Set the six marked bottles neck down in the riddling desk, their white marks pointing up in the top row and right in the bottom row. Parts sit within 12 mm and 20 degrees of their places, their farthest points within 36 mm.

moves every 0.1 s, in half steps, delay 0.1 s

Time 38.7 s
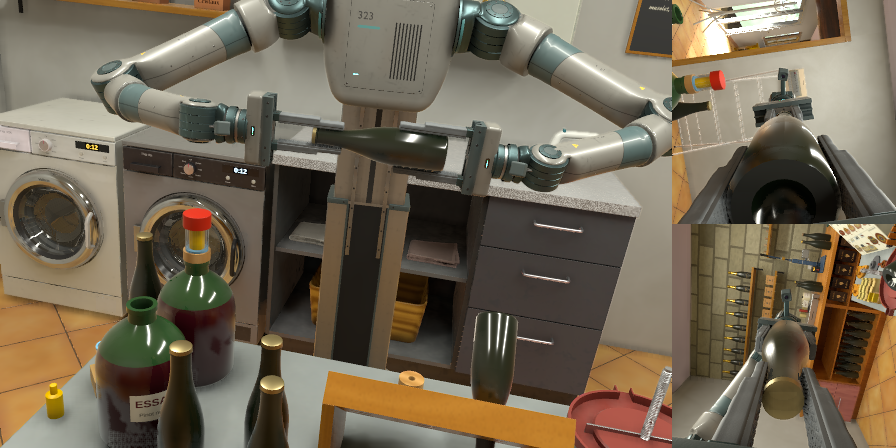C522 R509568522600501491499600501034e386567592 L534569519400497509503400499070e674554554

hold
hold
hold
hold
R503492503499500487531
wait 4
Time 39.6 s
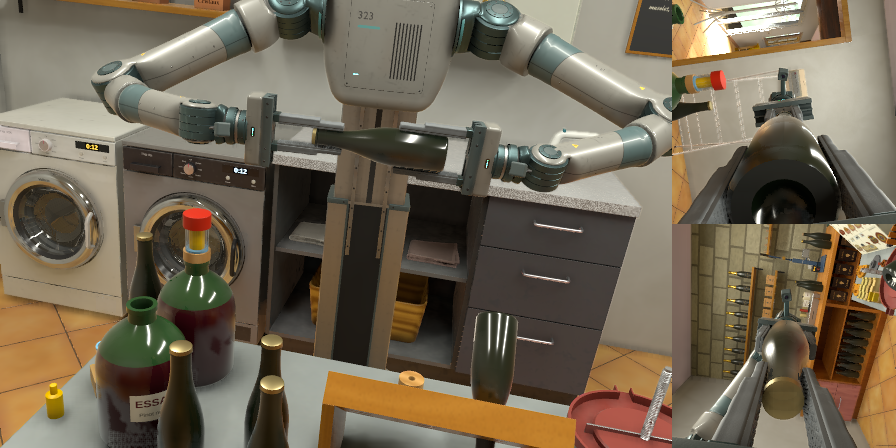C522 R509569522600501491499600501034e386567592 L534569519400497509503400499070e674554554

hold
hold
hold
R495500504
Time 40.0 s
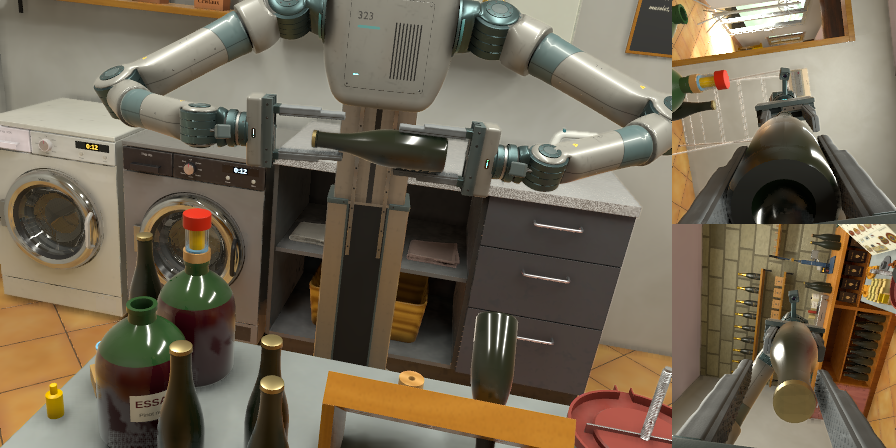C522 R510567522600496491504600500065e387570593 L534570519400499509501400499070e674553554

R485498507
R468500508e489486514
R447502508 L500492504499500503500
R426506507500500504500 L501494502501498502500
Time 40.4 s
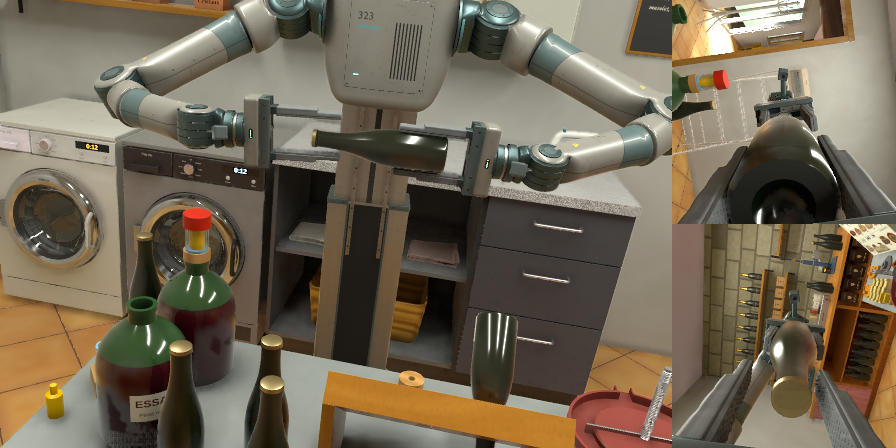C522 R507568522600496491504600500065e386569595 L534570519400498509502400499070e674553554

R411514507502500510500 L503500497504496498500
R409522503506498517500 L505508491506490495500
R415532496507498525500 L509518485511484491500
R426538491509496535500 L513528479516476486500
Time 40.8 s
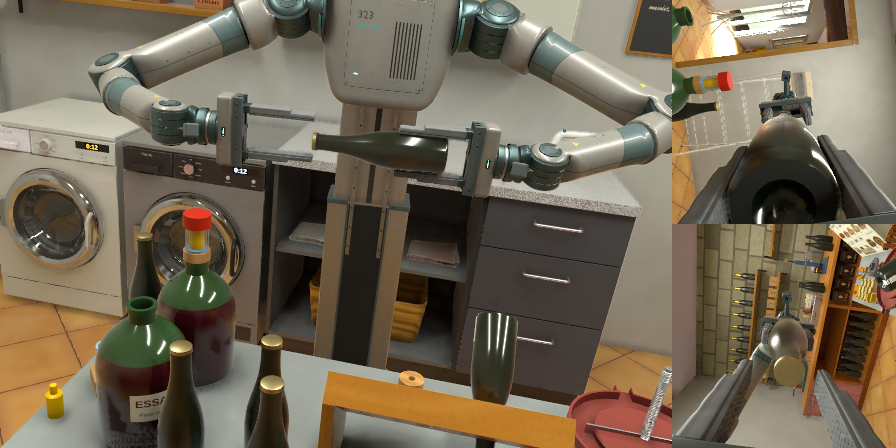C522 R494570523600501491499600502065e381563601 L534571518400501507499400498070e674552554

R434548490511498543500 L516534473519472483500
R438550493512498547500 L519540470522468481500
R439554496510498548500 L519540470522466481500
R436552498509498549500 L519540470525464482500
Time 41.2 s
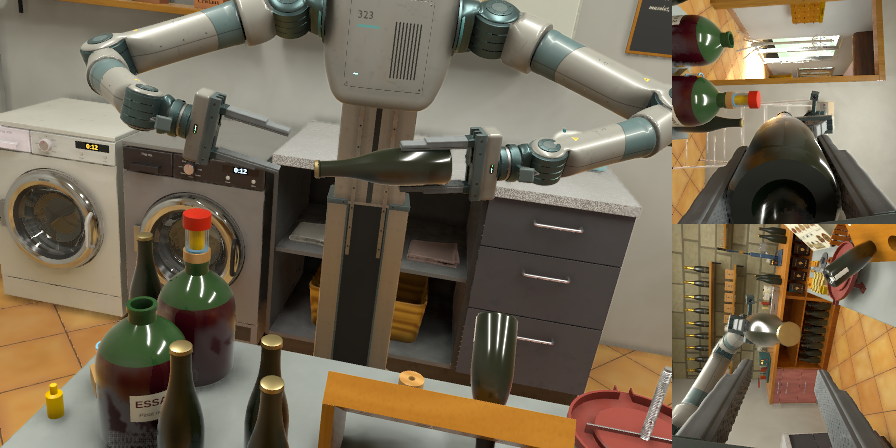C522 R481578521597523493477597507065e377552601 L536578513401512491489402486070e677548555

R433554502507498550500 L519540470523464483500
R428552506508498551500 L521540469524464485500
R427552508505498550500 L522540471524464485500
R424550512505498550500 L523540472525464487500
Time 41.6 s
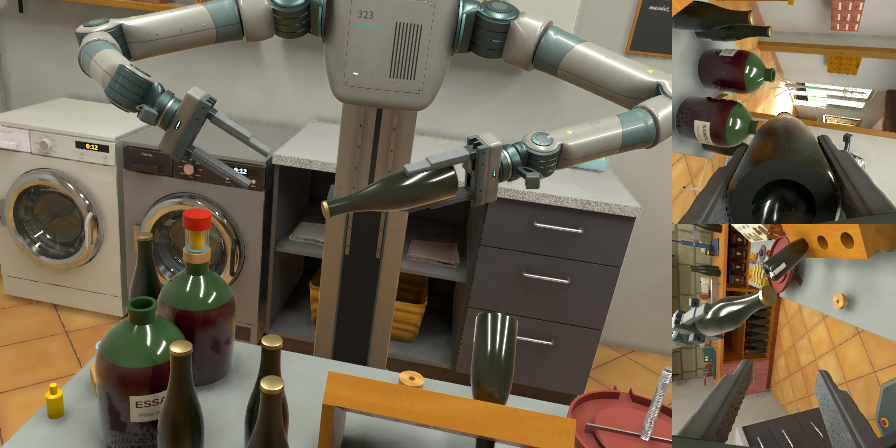C522 R470587520586550496450586512065e375545600 L540586507408527472482407469070e678542554

R422550513503498551500 L523538472523464488500
R419548514503498551500 L523538472523462488500
R417548515501498550500 L522538475523462488500
R415546516501498550500 L524538474521460488500
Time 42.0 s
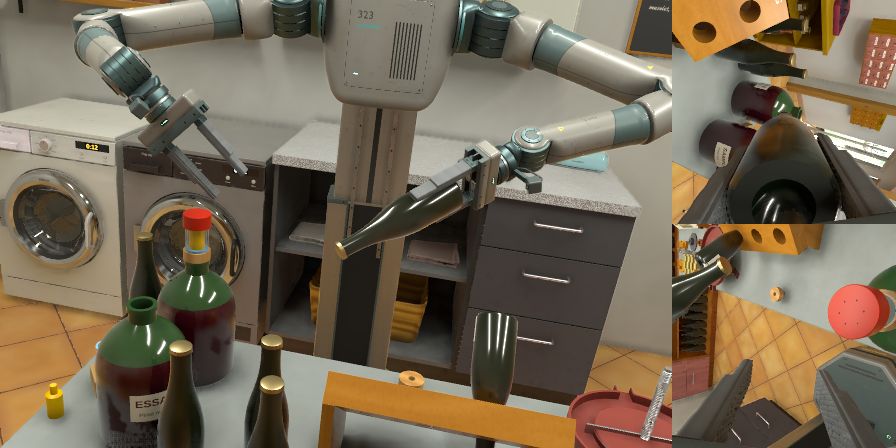C522 R457596522568573499427567513065e374540600 L543595501420542458482415451070e676540551

R411546518501498550500 L524536474519460489500
R410544518501498550500 L524536476519460489500
R407544517500498550500 L526536475519460489500
R406542516499496551500 L526536475519460489500
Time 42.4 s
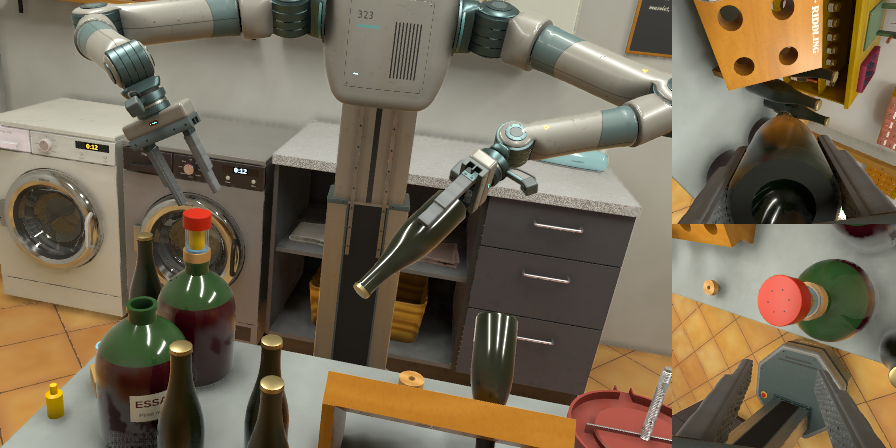C522 R442605524544590500411543512065e373537600 L547603496436555446489424436070e671542546

R406542516498496549500 L526538475517458490500
R412544513499496547500 L526538475515458489500
R422548511500498539500e504506489 L526538475514458487500
R441550509500498530500e505508487 L528536474511458486500
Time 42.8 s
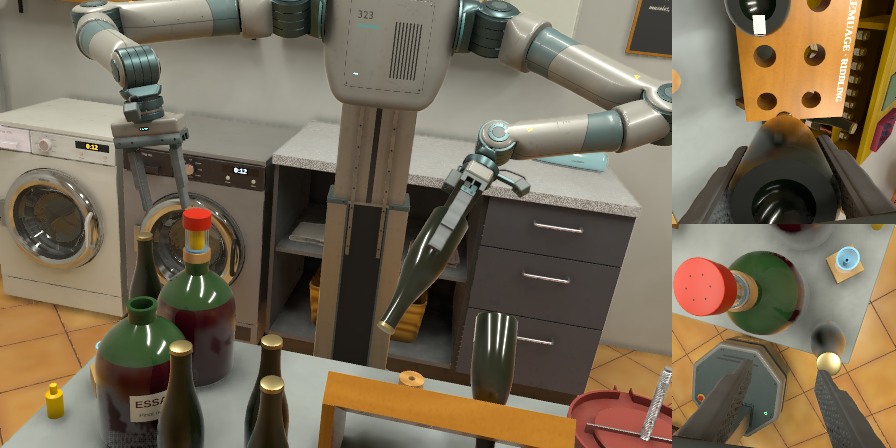C522 R425612526516599500402516510065e373536601 L552611491456566440501433426070e664546540

R457546506499498522500 L528538474511458486500
R474538505499500513500 L526536475508462488500
R489526505500500509500 L521532478507468490500
R498514505 L515524480503478492500
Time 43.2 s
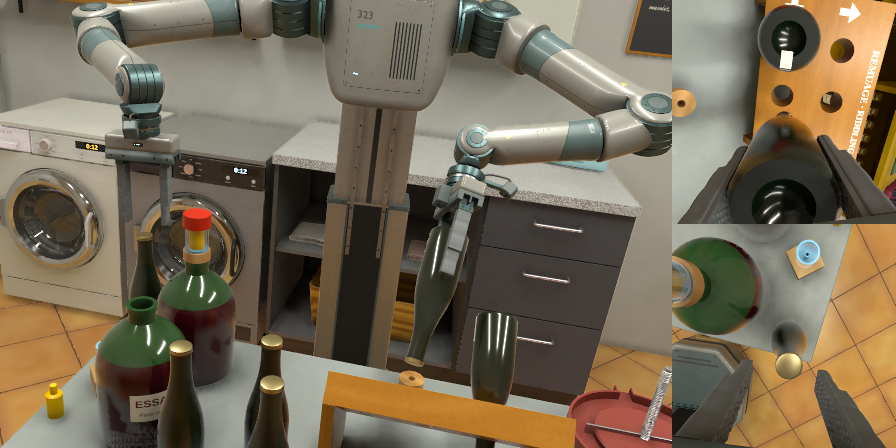C522 R416621527502600500400502509065e373538600 L556620486478575438514439422070e654551534

L510516483502486495500
L506508489499492498500
R502498504 L503500497
hold
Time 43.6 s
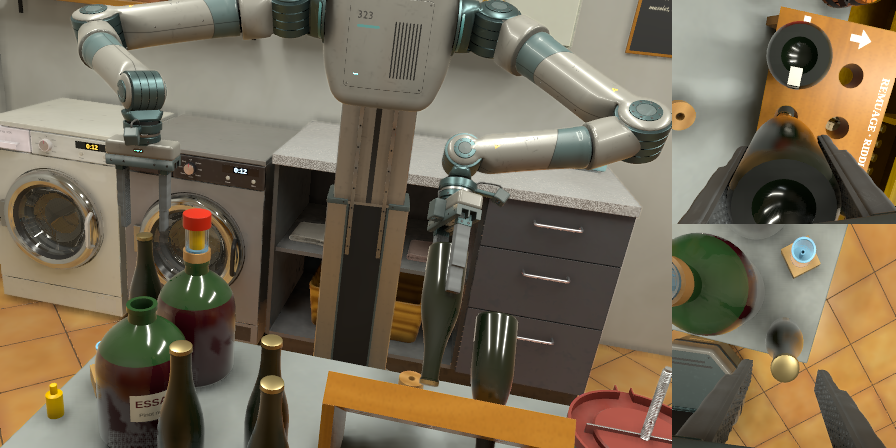C522 R416623527500600500400500509065e373538599 L558625483488578438520441422070e649553531

hold
hold
L502490504
hold
R505498502
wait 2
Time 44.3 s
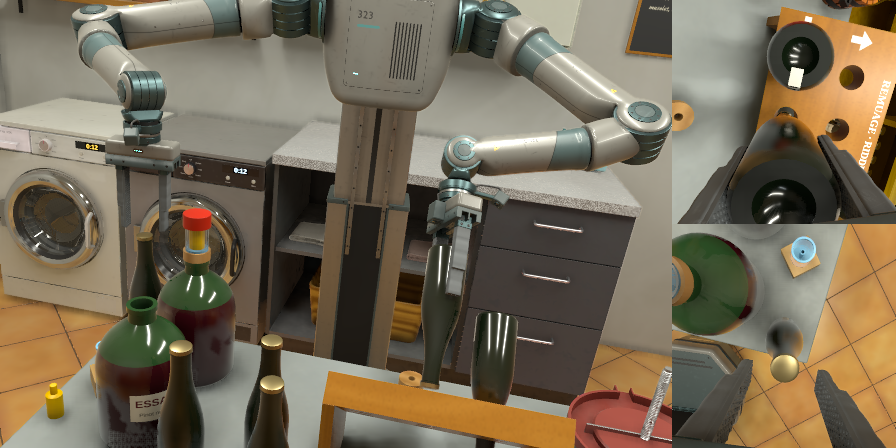C522 R416623527500600500400500509065e373539599 L558625482488578438520441422070e649554531

hold
hold
R502502504 L501492502
R502506504 L500494500
R502516504 L498500496
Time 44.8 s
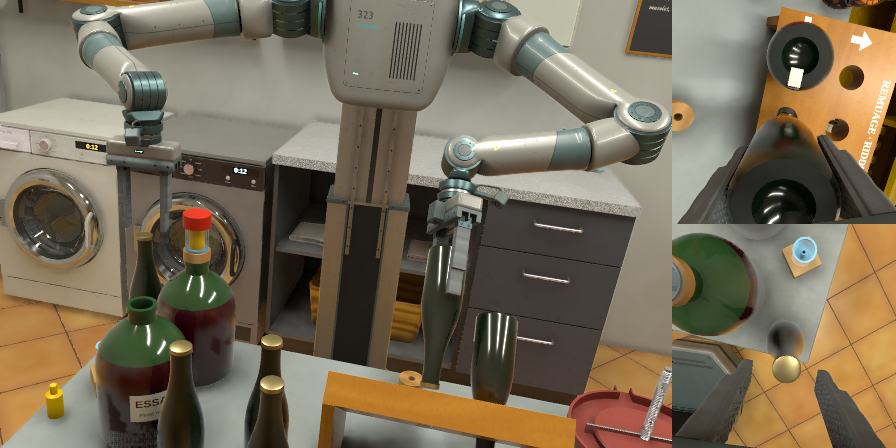C522 R416624527500600500400500509065e374539599 L558626482488577438520441422070e649554531

R501526502499500498500 L498506490496500500500
R501534502 L496516482
R499538503 L495526474
R502538504 L494536468496500502500
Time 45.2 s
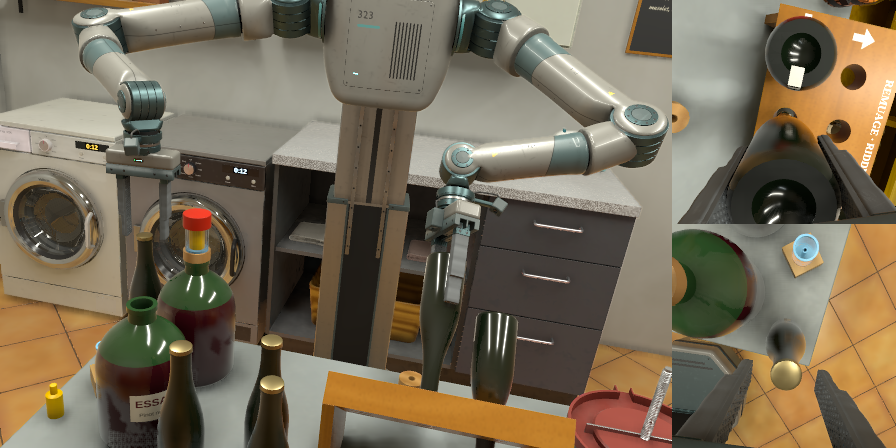C522 R416629527500600500400500509065e374540599 L557629479488577437520440423070e647555531

R501536502 L492542462495500502500
R502532504 L494546461
R502530504 L494544463494500501500e474522496
R502528504 L496536467
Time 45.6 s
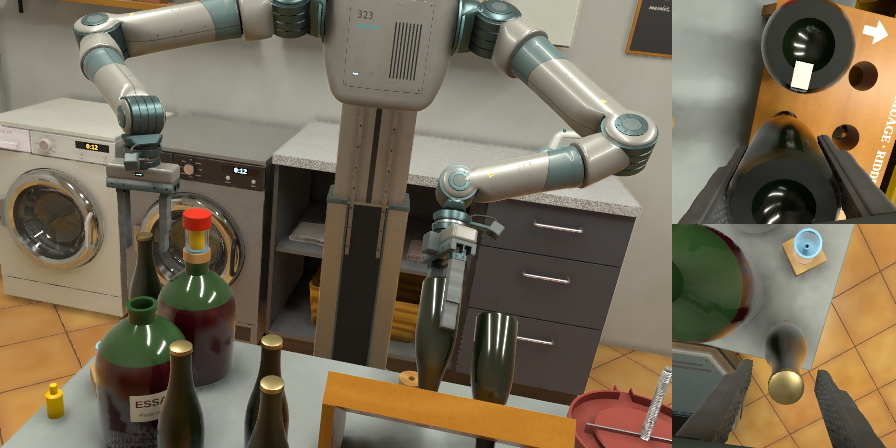C522 R416635527501600500400501509065e375543598 L556638472488576436521439423070e644560531

R502526504 L496528476
R502520504 L496516482
R502516504 L498506490496500502500
R502508504 L498498496
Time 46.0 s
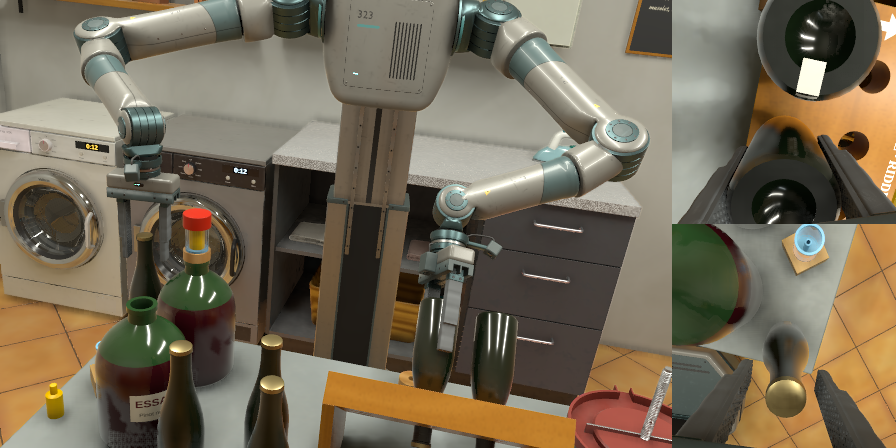C522 R416640527501600500400501509065e376545598 L554645467488575436521438424070e640563531

hold
hold
hold
L502496504500500500500
hold
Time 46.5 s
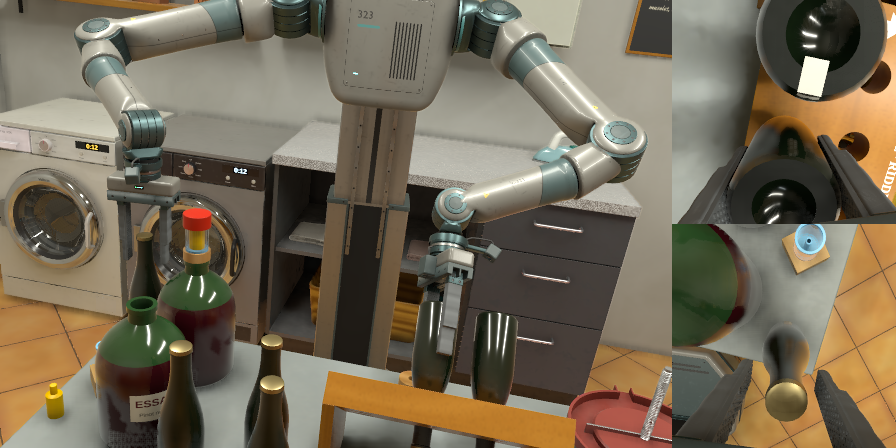C522 R416641527500600500400500509065e376546598 L554645466488575435521438424070e639563531

L502496504
hold
L501498502
L501498502500500500500
hold
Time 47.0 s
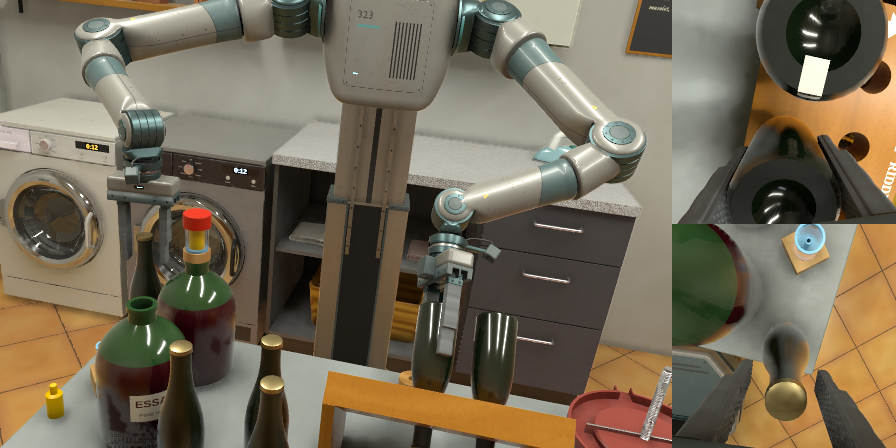C522 R416641527501600500400500509065e376546598 L554645466488575435521438425070e639564531

hold
hold
R501498502500500500460 L501498502500500500515
R501498502500500500460
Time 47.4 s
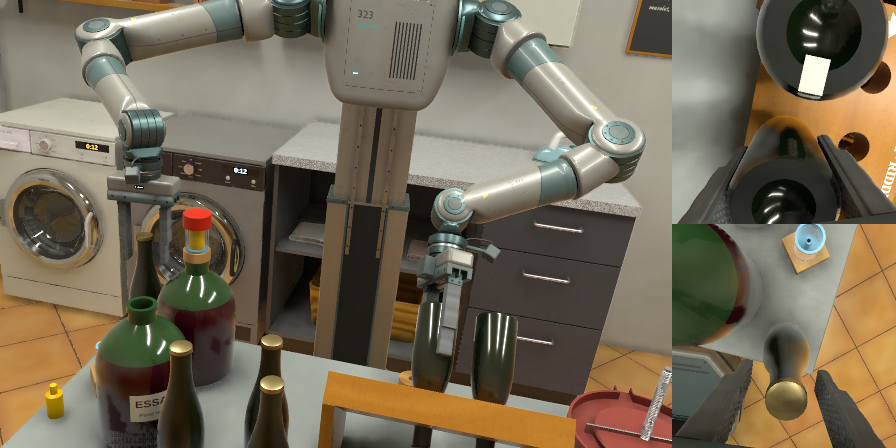C522 R416641527500600500400500509062e376546597 L554645466488575435521438425071e639564531

R501498502500500500460 L504500505
R503498501500500500490
R503492503499500503490 L506494508
R503482503499500503490 L507484515
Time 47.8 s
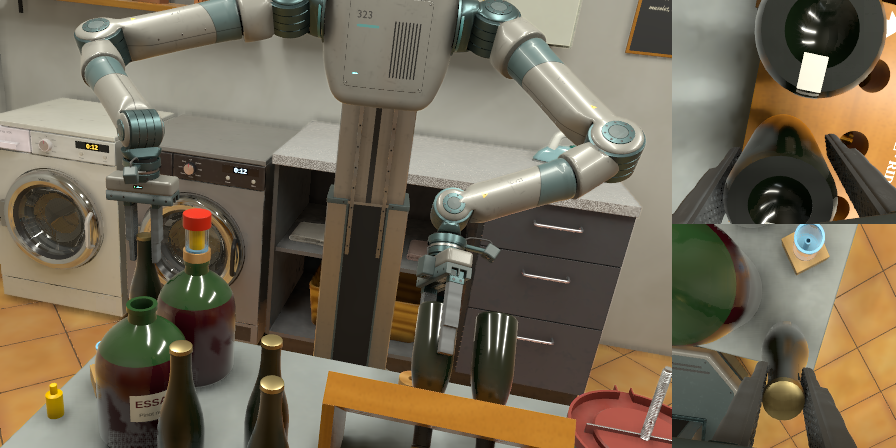C522 R416641527501600500400501509034e376546598 L554645466488575435521438425085e639564531

R503462501 L507468525498500501500
R503434501 L509454540
R504400498 L511438554
R505370502 L517424567
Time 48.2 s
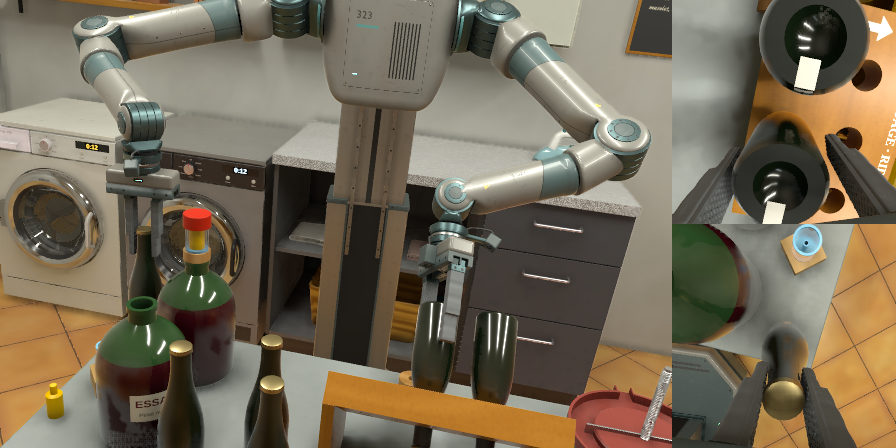C522 R416636527500600500400500509034e375544598 L555640470488574434521437425085e642563531

R503354501 L517418573499504503500e540462506
R503348501 L514418570499508503500e541462508
R503348501 L509428564496514506500e545464513
R503348501 L504438553494522507500e551468521
